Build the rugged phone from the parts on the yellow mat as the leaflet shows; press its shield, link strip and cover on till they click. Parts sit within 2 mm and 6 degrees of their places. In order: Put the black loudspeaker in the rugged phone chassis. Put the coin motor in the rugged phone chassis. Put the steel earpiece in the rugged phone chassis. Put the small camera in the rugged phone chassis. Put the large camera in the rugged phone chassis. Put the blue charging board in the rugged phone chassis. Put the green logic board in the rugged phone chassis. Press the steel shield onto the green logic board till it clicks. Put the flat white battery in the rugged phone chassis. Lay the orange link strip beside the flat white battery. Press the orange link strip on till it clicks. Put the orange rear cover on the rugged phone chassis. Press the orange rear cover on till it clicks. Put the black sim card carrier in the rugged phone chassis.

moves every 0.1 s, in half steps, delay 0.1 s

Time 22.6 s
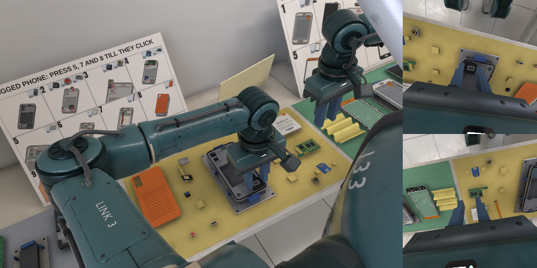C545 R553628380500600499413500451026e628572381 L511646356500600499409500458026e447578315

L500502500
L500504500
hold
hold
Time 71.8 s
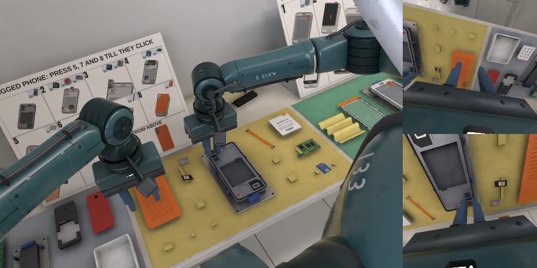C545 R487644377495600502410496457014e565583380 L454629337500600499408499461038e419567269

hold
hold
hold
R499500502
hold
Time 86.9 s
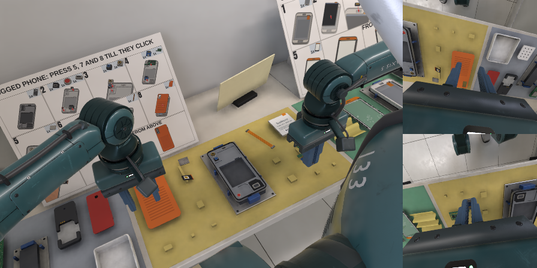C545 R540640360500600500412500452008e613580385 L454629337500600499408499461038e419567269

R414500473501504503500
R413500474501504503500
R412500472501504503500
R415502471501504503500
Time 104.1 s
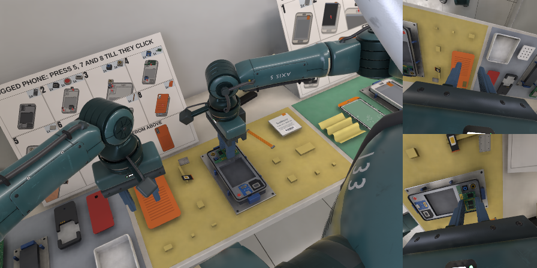C545 R495645379498600501457498590025e572587381 L454629337500600499408499461038e419567269

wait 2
R500502500
hold
R500504500
hold
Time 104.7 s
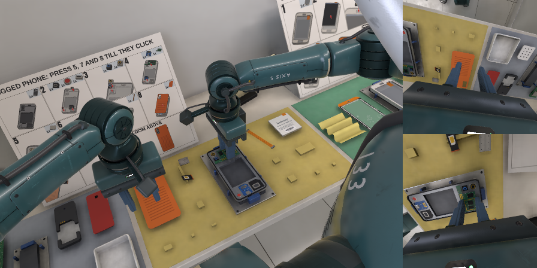C545 R495645379498600501457498590025e572588381 L454629337500600499408499461038e419567269

R501504498
R500504500
hold
R500502500
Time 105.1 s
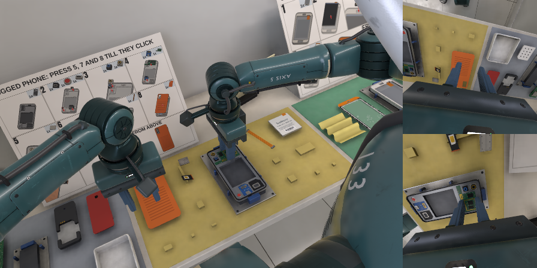C545 R495646379498600501457498590025e572588381 L454629337500600499408499461038e419567269

hold
R500504500
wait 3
R503502499
hold
R503502499
R503502499
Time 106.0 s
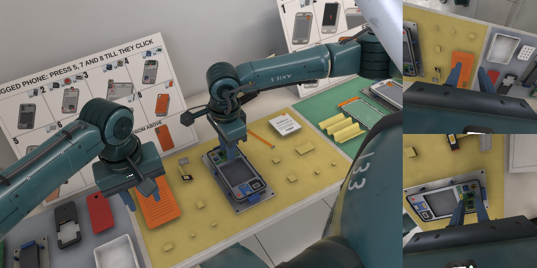C545 R495646379498600501457498590025e572588381 L454629337500600499408499461038e419567269

R503502499
hold
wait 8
R502500501
hold
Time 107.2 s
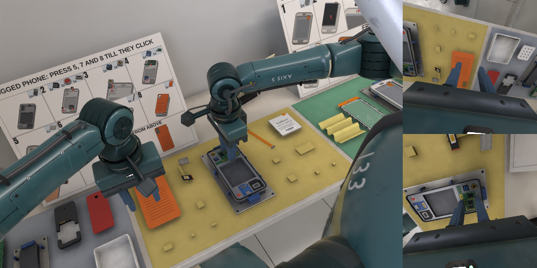C545 R495646379498600501457498590025e573588381 L454629337500600499408499461038e419567269

hold
R502500501
hold
hold
R500500500502500501514
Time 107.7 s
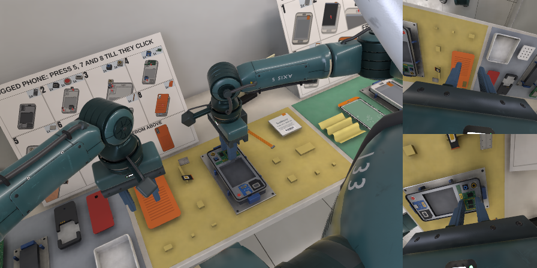C545 R496646379498600501457498590025e573588381 L454629337500600499408499461038e419567269

R500500500502500501505
hold
hold
hold
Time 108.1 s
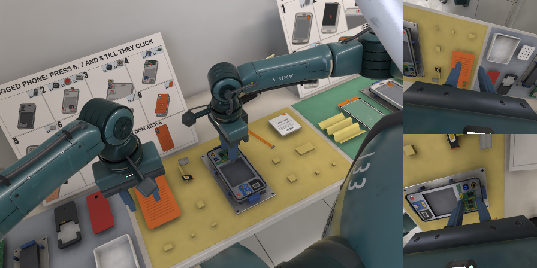C545 R496646379498600502457497590030e573588382 L454629337500600499408499461038e419567269

hold
R500498500
R501494498500500500510
R501486498
R500480500500500500518
R500480500
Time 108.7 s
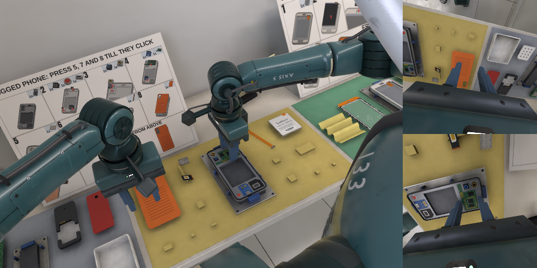C545 R496644379498600502457497590040e573588382 L454629337500600499408499461038e419567269

R500482500
hold
hold
R502500501
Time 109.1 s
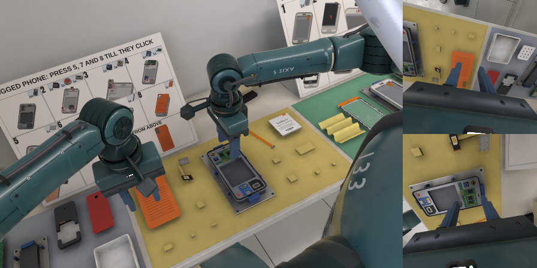C545 R496641379498600502457497590050e573586382 L454629337500600499408499461038e419567269

hold
R497500501500500500497
R489500502500500500496
R478502502498502499500
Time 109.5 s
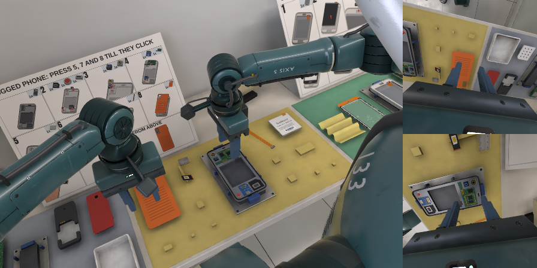C545 R496641379498600502457498590046e572586382 L454629337500600499408499461038e419567269

R469502503
R461504503500504500497
R452502502500506500500
R445502503500506500497
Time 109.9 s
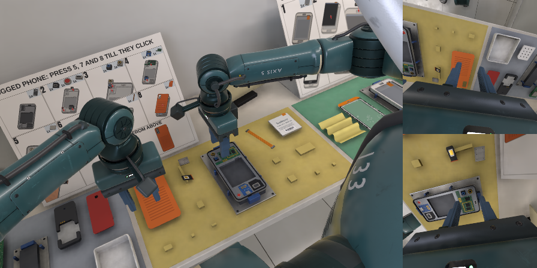C545 R488642379498600501459499591043e564585379 L454629337500600499408499461038e419567269

R441500504498506499500
R440502506499506497497
R443502505501506498500
R447504504500506500497
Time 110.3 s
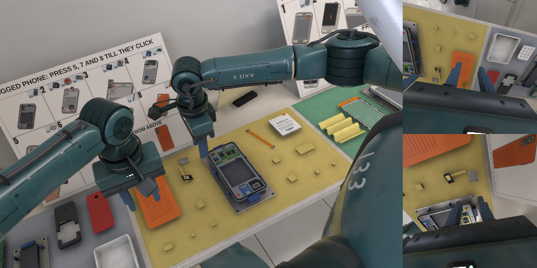C545 R475642380500600499464500593037e549584370 L454629337500600499408499461038e419567269

R459508502
R470514500502502501497
R484520498
R494524500
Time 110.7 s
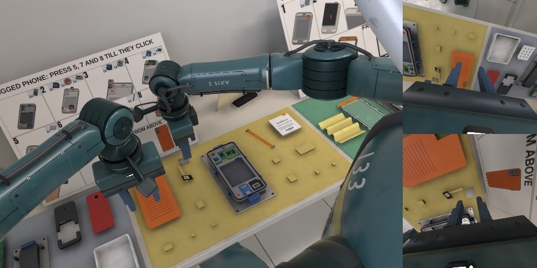C545 R467644381500600500466500594031e541583362 L454629337500600499408499461038e419567269

R499522502
R499518502
R499514502
R500510500
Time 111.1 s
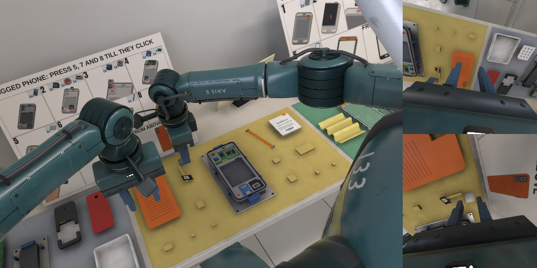C545 R467649381500600500466500594031e540585361 L454629337500600499408499461038e419567269

R500506500
R500504500
R501502498
R501502498
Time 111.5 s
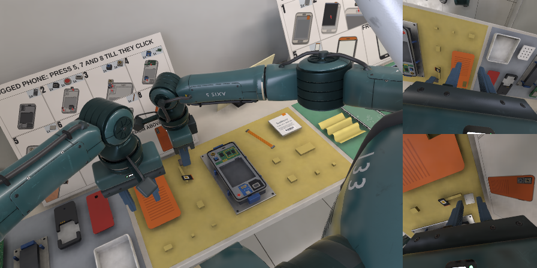C545 R467650381500600500466500594031e540586361 L454629337500600499408499461038e419567269

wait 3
R500500500
R500502500
hold
R500504500
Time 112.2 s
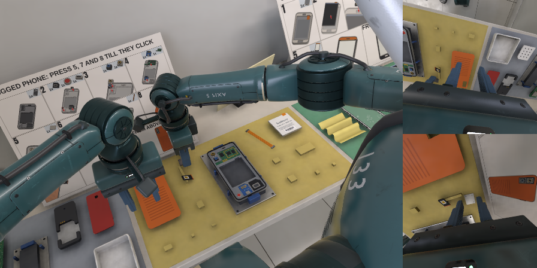C545 R467650381500600500466500594031e540586361 L454629337500600499408499461038e419567269

R500504500
R500504500
R500504500
R500504500
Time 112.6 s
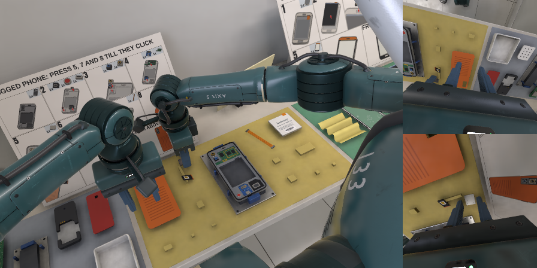C545 R467651381500600500466500594031e540586360 L454629337500600499408499461038e419567269

R499504502
hold
R499502502
hold
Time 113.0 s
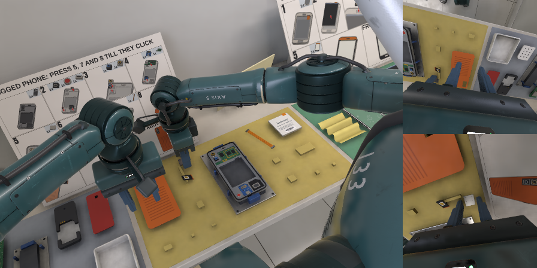C545 R467652381500600500466500594031e540586360 L454629337500600499408499461038e419567269

hold
hold
R498502499498502499497
hold
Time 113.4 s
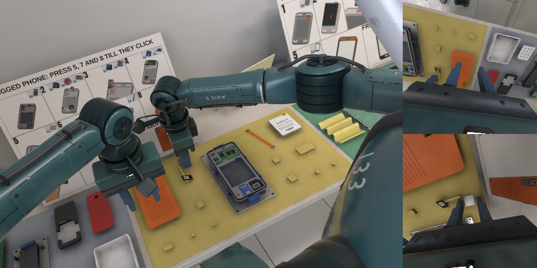C545 R467652381500600499467501594028e539586359 L454629337500600499408499461038e419567269

R501500498500500500497
hold
R502500501500500500497
hold
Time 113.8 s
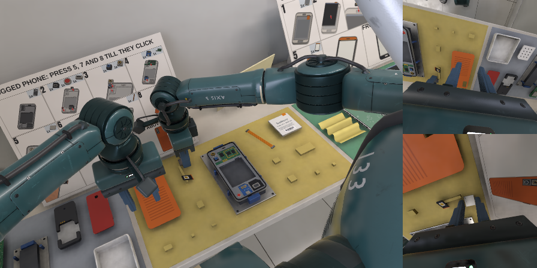C545 R467652381500600499467501594022e539587360 L454629337500600499408499461038e419567269

R500500500500500500497
hold
hold
R500500500500500500496
R500500500500500500509
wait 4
R500498500
R498496499
R498494499
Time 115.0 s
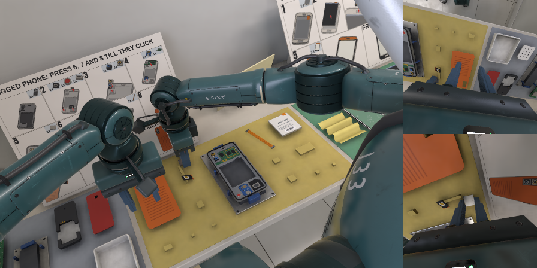C545 R467652381500600499467501594022e539586360 L454629337500600499408499461038e419567269

R501494498
R500494500
R500494500
R500496500
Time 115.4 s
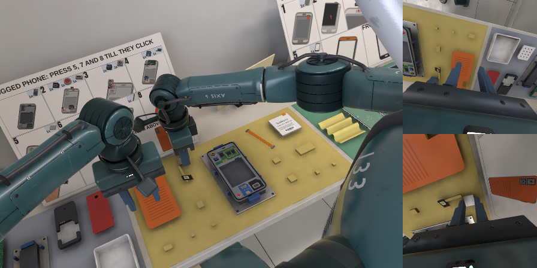C545 R467651381500600499467501594022e539586360 L454629337500600499408499461038e419567269

R499498502
R499498502
hold
hold
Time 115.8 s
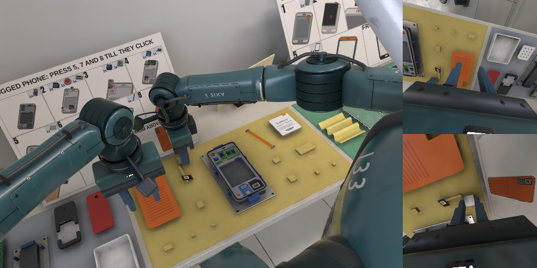C545 R467650381500600499467501594022e539586360 L454629337500600499408499461038e419567269

hold
R500494500
R501488498
R504480500
R508476501
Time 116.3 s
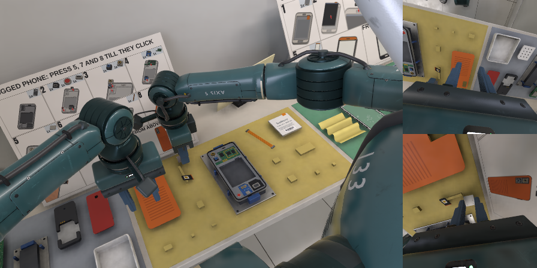C545 R467648381500600500467500594022e540585362 L454629337500600499408499461038e419567269

R513472500
R519472501
R530480498500498500500
R544490497501494498500
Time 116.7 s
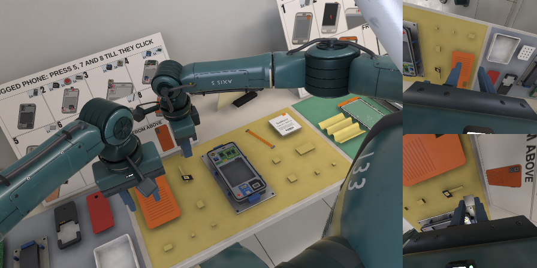C545 R470642381500600500466500594022e544583366 L454629337500600499408499461038e419567269

R554494499501492496500
R560496499501494496500
R565500498503494499500
R566502499503494499500
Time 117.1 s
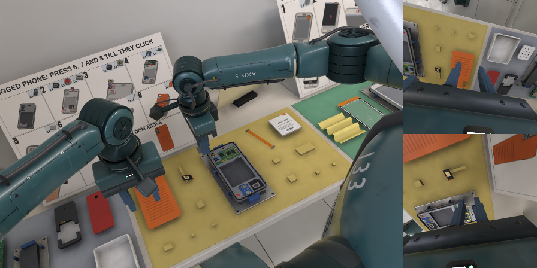C545 R484641380501600502461498592022e560584377 L454629337500600499408500461038e419567269

R564502500501494496500
R558502500501494496500
R542508501501496498500
R528512500
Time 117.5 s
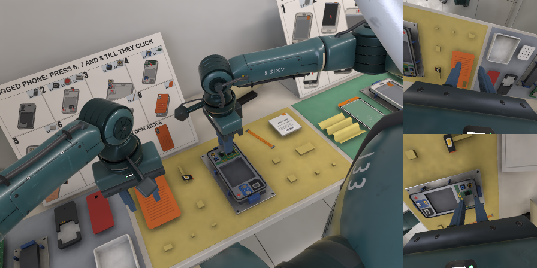C545 R495642380502600504458498591022e569584381 L454629337500600499408499461038e419567269

R513514500
R502512501500498500500
R500508500
R500504500500500500500
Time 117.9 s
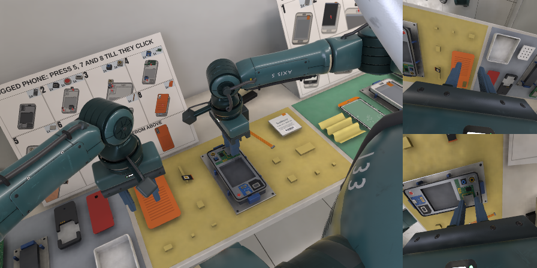C545 R498644380502600503457498590022e573586382 L454629337500600499408499461038e419567269

hold
R500502500
hold
hold
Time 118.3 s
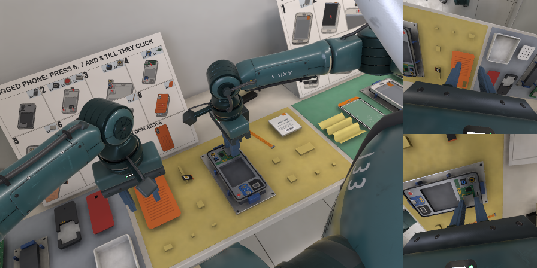C545 R498645380502600503457498590022e573586382 L454629337500600499408499461038e419567269

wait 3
R500502500
hold
R500502500
R500504500
hold
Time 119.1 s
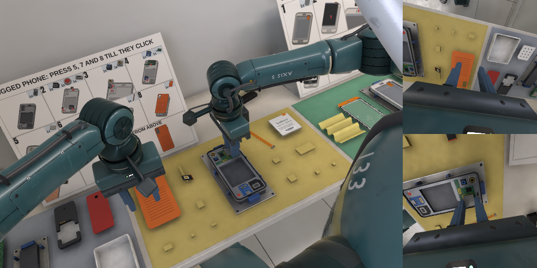C545 R498645380502600503457498590022e573586382 L454629337500600499408499461038e419567269

R500504500
hold
R502502501
hold
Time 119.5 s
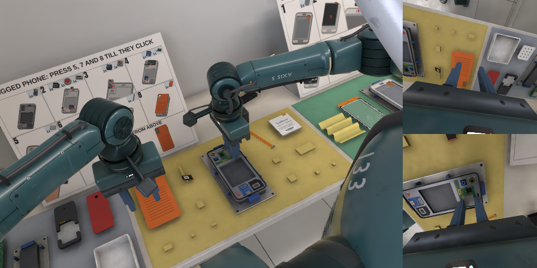C545 R498646380502600503457498590022e573586382 L454629337500600499408499461038e419567269

R503502499
R501502498
R499502497
hold
hold
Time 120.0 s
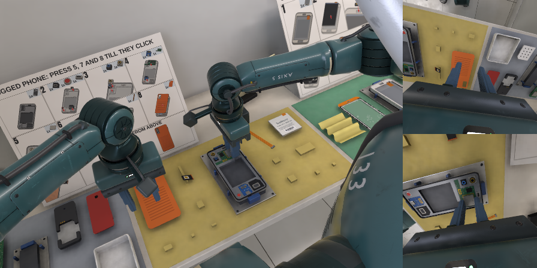C545 R498646380502600504457498590022e573586382 L454629337500600499408499461038e419567269

R499502497
hold
R499500497
R497500497
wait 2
R500502500
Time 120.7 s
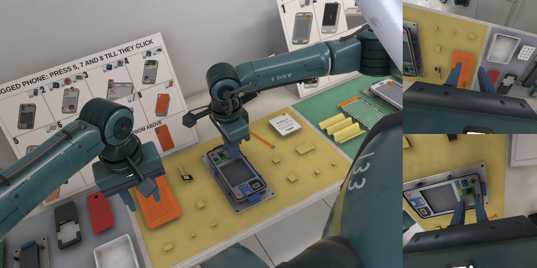C545 R498646380502600503457498590022e572586382 L454629337500600499408499461038e419567269

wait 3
R500502500497500501500
hold
R500502500497500501500
R501502498497500501500
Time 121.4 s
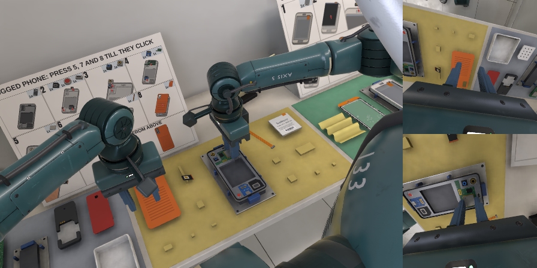C545 R498646380501600502457499590022e573587382 L454629337500600499408499461038e419567269

R501500498497500503500
hold
hold
R499500497
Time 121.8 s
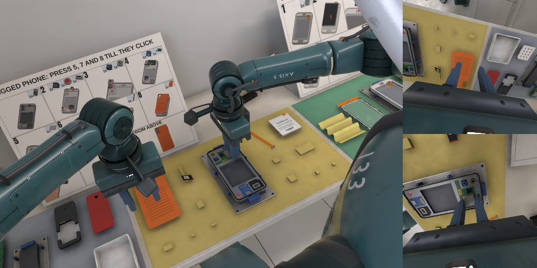C545 R498646380500600501457500590022e574587382 L454629337500600499408499461038e419567269

hold
hold
R499500497499498502514
R499500497499498502505
R500500500500500500500
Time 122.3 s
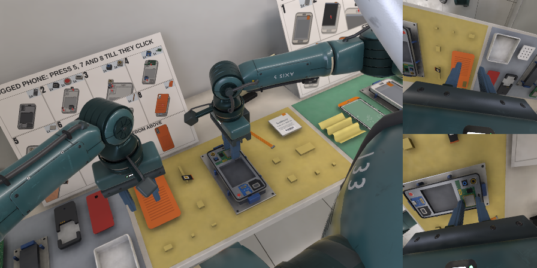C545 R498646379499600500456500590031e574587382 L454629337500600499408499461038e419567269

hold
hold
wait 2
R500498500
R499496502
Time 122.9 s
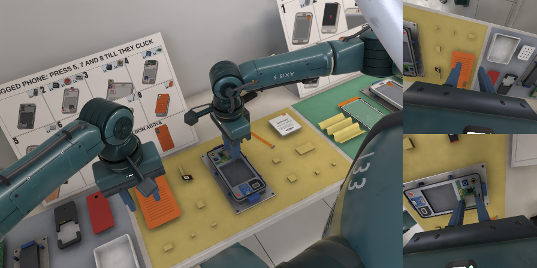C545 R498646379500600500457500590027e574587382 L454629337500600499408499461038e419567269

R497494501500500500497
hold
R498496499
R498498499498500499497
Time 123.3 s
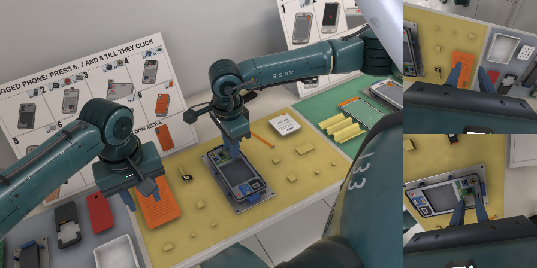C545 R497645380500600500457500590024e574587382 L454629337500600499408499461038e419567269

R496498499
R496498499500500500497
R496498499500500500500
R498500499500500500497
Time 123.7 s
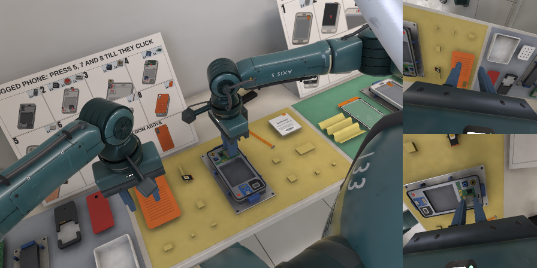C545 R497644379500600500457500590018e573586382 L454629337500600499408499461038e419567269

hold
R500500500500500500497
hold
R500500500500500500497
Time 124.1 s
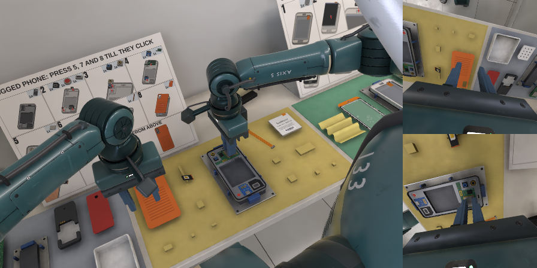C545 R496644379500600500457500590012e573586382 L454629337500600499408499461038e419567269

hold
R500500500500500500497
hold
R500502500
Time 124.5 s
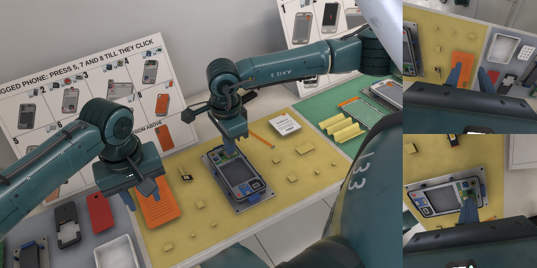C545 R496644379500600500457500590000e573586382 L454629337500600499408499461038e419567269

hold
R502504501
hold
R500504500
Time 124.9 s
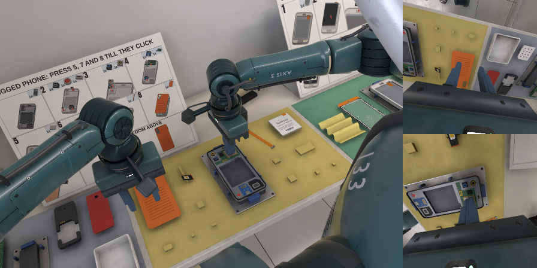C545 R497645379500600500457500590000e573587382 L454629337500600499408499461038e419567269

hold
R500504500
R500504500
R500504500
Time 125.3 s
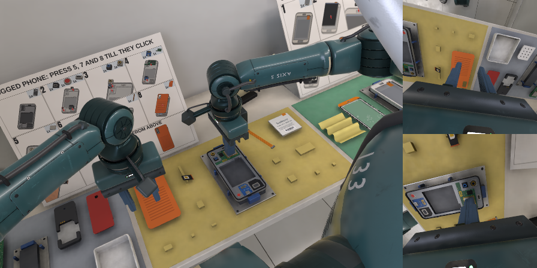C545 R496646379500600500457500590000e573587382 L454629337500600499408499461038e419567269

R500506500
hold
R503508499
R502510501
R500512500
R500514500
hold
hold
R500516500
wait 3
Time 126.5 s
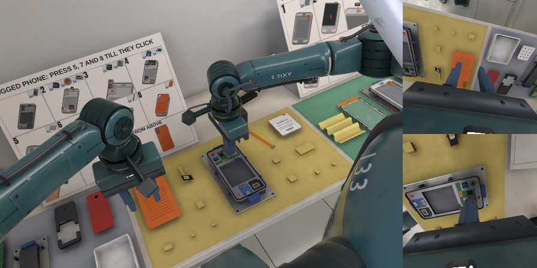C545 R496646379499600500456500590000e573587382 L454629337500600499408499461038e419567269

R502518501
hold
R502520501
R501522503
R501524503
R502526501
hold
R502528501
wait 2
R502526501
R502524501
R502520501
R502516501
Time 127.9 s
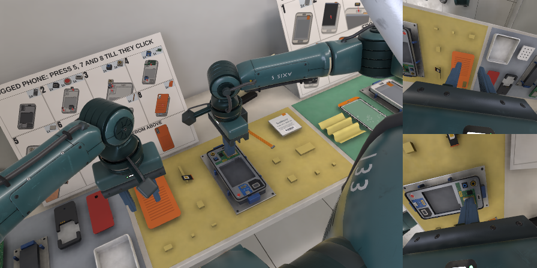C545 R496646379499600500456500590000e573587382 L454629337500600499408499461038e419567269

R502510501
R502504501
R502500501
R502496501500500500510
